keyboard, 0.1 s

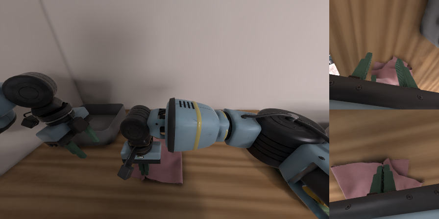R -68 375 224, -1 100 0, -100 -1 1, 3. L -250 287 253, 21 98 8, 16 -11 98, 51. Base. Head 0 30. Camera 1180, 0 50 87, 100 0 0

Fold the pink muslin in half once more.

R> d6 r13 e2 x1 L> d3
